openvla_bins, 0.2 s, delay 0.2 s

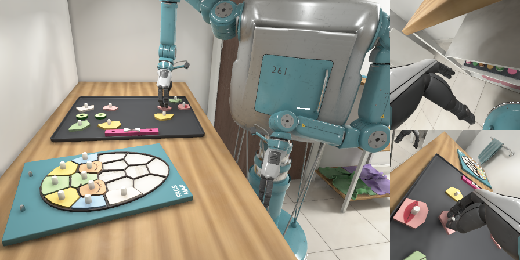R -126 -111 1072, -6 91 42, -14 41 -90, 5, tips 15 36 125, 24 56 126, 6 57 126. L 221 190 816, -2 85 53, 31 -50 81, 96, tips 15 12 123, 21 -106 124, 4 -106 125. Base. Camera 1181, 6 -91 -42

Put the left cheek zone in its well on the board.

125 117 120 127 125 128 0 128 129 128 128 127 128 128 127 128 128 128 128 128 128 128 255 128 128 128 128 128 128 128 128 128 128 128 128
